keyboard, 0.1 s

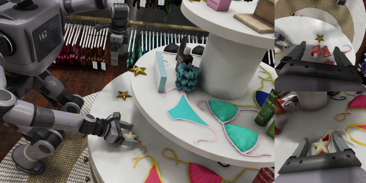R 51 721 608, 85 47 24, 27 -1 -96, 80. L -38 521 886, 0 100 0, 21 0 98, 94. Camera 743, 6 63 78, 100 -10 0

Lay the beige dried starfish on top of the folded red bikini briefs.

R> a1 r4 s1 z8
